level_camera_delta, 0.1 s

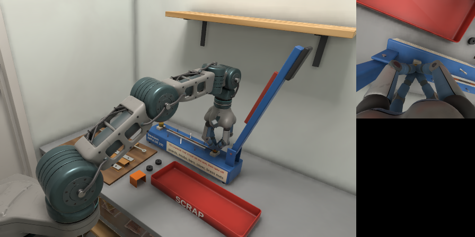R 170 479 770, 0 100 0, -40 0 91, 5, tips 0 -12 155, 12 0 155, 0 12 155, -12 0 155. Base. Camera 587, 3 44 90, 100 -6 0

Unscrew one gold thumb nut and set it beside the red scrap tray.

R499503501500500500517t500490502i510500502m500510502r490500502 B500500500
